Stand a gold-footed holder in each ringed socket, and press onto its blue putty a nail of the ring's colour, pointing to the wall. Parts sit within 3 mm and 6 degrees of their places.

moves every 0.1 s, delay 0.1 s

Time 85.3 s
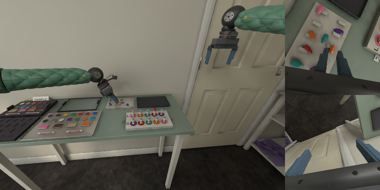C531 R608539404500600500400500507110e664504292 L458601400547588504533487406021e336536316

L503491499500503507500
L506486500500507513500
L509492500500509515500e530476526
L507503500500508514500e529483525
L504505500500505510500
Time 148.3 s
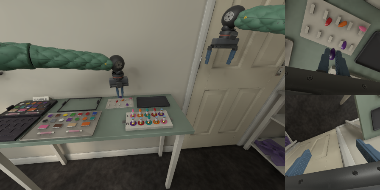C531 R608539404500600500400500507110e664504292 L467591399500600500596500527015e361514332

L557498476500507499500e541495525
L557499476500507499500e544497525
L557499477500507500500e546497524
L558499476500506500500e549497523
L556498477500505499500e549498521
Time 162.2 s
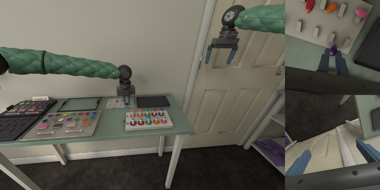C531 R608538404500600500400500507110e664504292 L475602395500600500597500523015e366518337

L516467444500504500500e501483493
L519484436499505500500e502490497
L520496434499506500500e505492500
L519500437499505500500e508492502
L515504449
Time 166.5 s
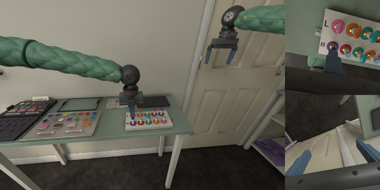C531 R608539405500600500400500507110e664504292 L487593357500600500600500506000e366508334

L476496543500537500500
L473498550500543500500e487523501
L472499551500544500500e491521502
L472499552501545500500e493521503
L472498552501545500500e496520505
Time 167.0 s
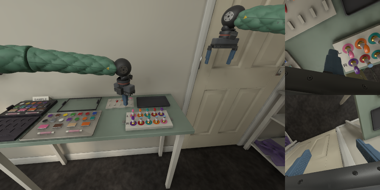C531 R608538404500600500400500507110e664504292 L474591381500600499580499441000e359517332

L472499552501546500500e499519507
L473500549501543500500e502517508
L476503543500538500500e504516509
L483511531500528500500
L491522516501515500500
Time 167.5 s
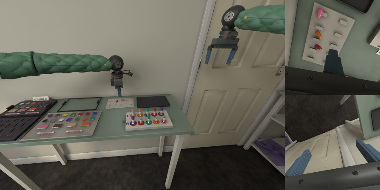C531 R608538404500600500400500507110e664504292 L461593406500600499519499402000e357525334

L497525505501506500500
L499522500
L500512499
hold
L500500499
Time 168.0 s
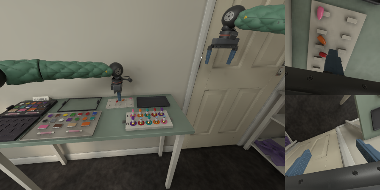C531 R608538404500600500400500507110e664504292 L460603408500600500510500401000e357531335

hold
hold
L499498499
hold
hold
L500498499
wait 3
L500505499
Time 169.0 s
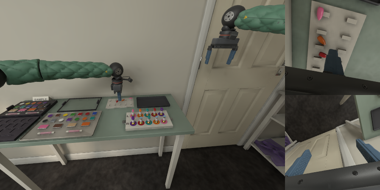C531 R608539404500600500400500507110e664504292 L460603408500600500511500401000e357531336

L501511499
L501511499
L500506498
L500502496
L500500494e503499502
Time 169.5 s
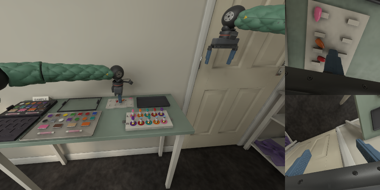C531 R608539404500600500400500507110e664504292 L461607408500600500511500401000e357533336

L500499492e503499502
L500498489
L501498486
L501498485
L501499487
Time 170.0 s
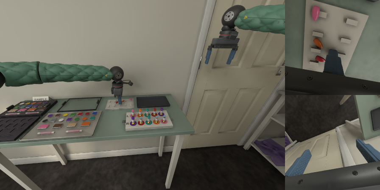C531 R608538404500600500400500507110e664504292 L461607402500600500511500401000e356532335

L501498490
L500496495
L499493499
L499489501
L500486502500500500521
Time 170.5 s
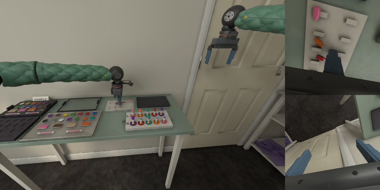C531 R608538404500600500400500507110e664504292 L462605400500600500511500401000e355531334

L505485505
L513486510500501500500
L526490518500502500500e530496522
L535495524500503500500e540498528
L535498525500503500500e540500527
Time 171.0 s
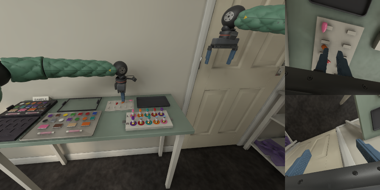C531 R608538404500600500400500507110e664504292 L471600408500600500508500400021e365528341

L528499520501503500500
L515498511
L506498504
L500498500500500499500
hold
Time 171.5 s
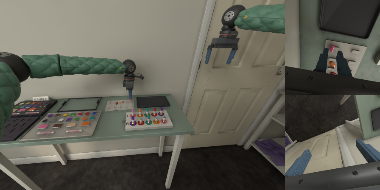C531 R608538404500600500400500507110e664504292 L479600414500600500506500400021e373528345

hold
hold
hold
hold
L498504499
L498511499500501500500
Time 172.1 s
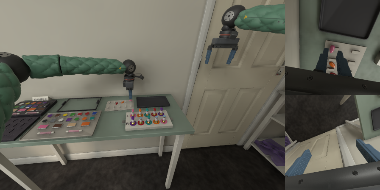C531 R608538404500600500400500507110e664504292 L479600414500600500505500400021e373528345

L499514499
L499512500
L499508499
L499504499
hold
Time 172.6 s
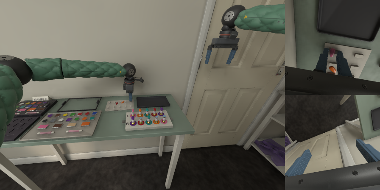C531 R608538404500600500400500507110e664504292 L479606414500600500505500400021e373531346

hold
L499498499500500500495
hold
hold
L499499499501500500495
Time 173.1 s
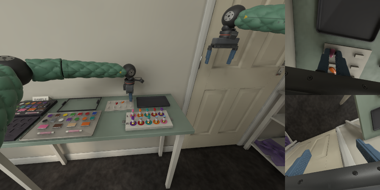C531 R608538404500600500400500507110e664504292 L479606414500600500505500400016e373531346

hold
L499499499500500500497
hold
L499499499500500500497
L499499499500500500497
L499499499500500500497
L499499499500500500497
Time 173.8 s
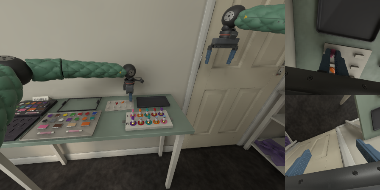C531 R608538404500600500400500507110e664504292 L479606414500600500505500400012e373531346

L499499499500500500497
L499499499500500500497
L499499499500500500497
L499499499500500500497
L499499499500500499497
L499500500500500499497
L499500500500500500497
L499500499500500500505
hold
L500498499
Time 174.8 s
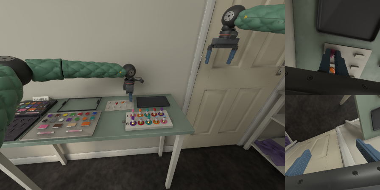C531 R608538404500600500400500507110e664504292 L479606414500600500505500400011e373531346

L501489497501501500500
L505476492501505500500
L517463479500514500500e510485502
L530460465500524500500e516482504
L541470455500534500500
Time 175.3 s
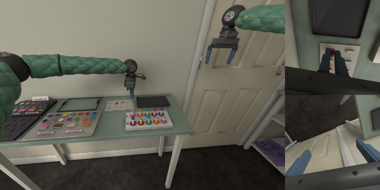C531 R608538404500600500400500507110e664504292 L484596408500600500491500400011e374528345

L544487451500539500500
L546496449499542500500
L545499448499543500500e529503515
L545499448499542500500e531501515
L545499448500542500500e535503516
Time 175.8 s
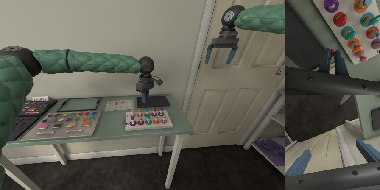C531 R608538404500600500400500507110e664504292 L509591381500600500423500436011e387523351

L546499448500541499500e538506517
L543500450500539499500e539507516
L533503463499528500500
L522507474499519500500
L510506486
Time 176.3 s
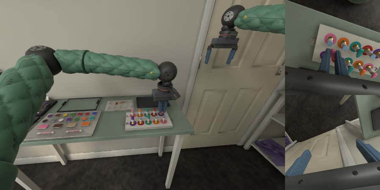C531 R607538404500600500400500507110e663504292 L527592361499600500401499487011e401524357

L502502494500503499500
L499498499
hold
hold
hold
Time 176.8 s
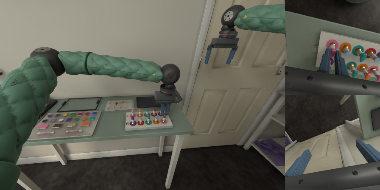C531 R607538404500600500400500507110e663504292 L529593358500600500400500492011e404525358

L499503499
L499506499
L499506499
L499502499500500500510
L499500499500500500509
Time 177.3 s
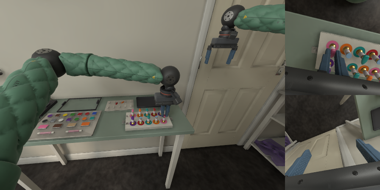C531 R607538404500600500400500507110e663504292 L529596358500600500400500492011e404526358

hold
hold
hold
L499494499
L499490499
L499491499
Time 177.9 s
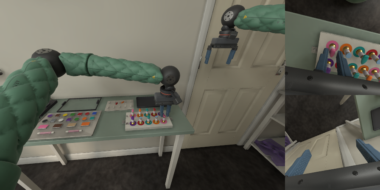C531 R607538404500600500400500507110e663504292 L529595358500600500400500492020e404526358

hold
hold
hold
L500499499501500500479
hold
hold
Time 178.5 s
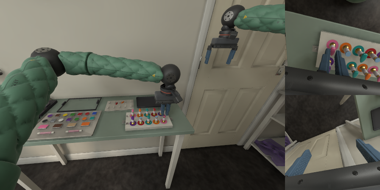C531 R607538404500600500400500507110e663504292 L529594358500600500400500492000e404525358

hold
L499500499
L499503499
L499505499
L499505499
L499504499
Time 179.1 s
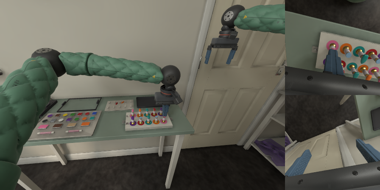C531 R607538404500600500400500507110e663504292 L529595358500600500400500492000e404526359

hold
hold
L496496501499500500526e499501500
L490489505e493497497
L475487515500501500500
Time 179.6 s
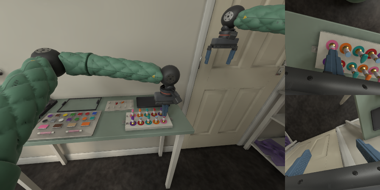C531 R607539404500600500400500507110e663504292 L528594359500600500400500492000e404526358

L460491524501502500500
L448496531500504500500
L442498535500505500500e453513484
L442499536500506500500e454511482
L442499536500507500500e457511481
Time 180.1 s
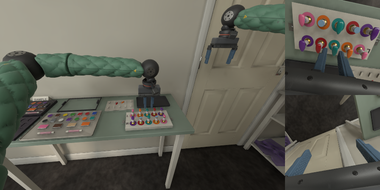C531 R607538404500600500400500507110e664504292 L506591374500600500400500498026e384528352

L442499535500508500500
L440499536501508500500
L441498536501507500500
L441499537500506501500e472511483
L443499536500505501500e476508484
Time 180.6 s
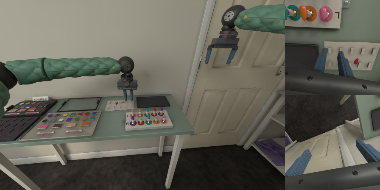C531 R608538404500600500400500507110e664504292 L476591392501600500401501511026e362534340

L447501533500504501500e481508487
L461510523501503500500
L477520513
L490524506
L497520502
